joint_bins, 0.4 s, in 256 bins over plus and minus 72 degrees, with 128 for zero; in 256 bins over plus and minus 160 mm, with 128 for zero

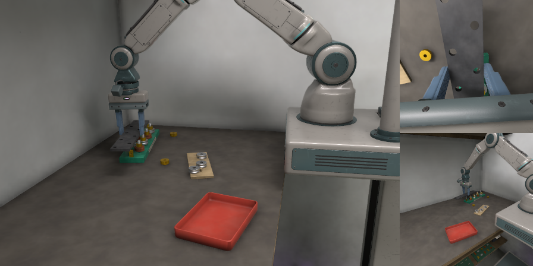R joints -7 46 0 88 -1 46 -91, 633 76 912, 0 -1 -100, 99 17 0, 53. Torso joints 561. Base. Camera 170 1090 1252, 23 -92 -31, -97 -23 -3

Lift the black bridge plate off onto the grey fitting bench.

112 128 129 129 127 128 146 99 128 128 128 128
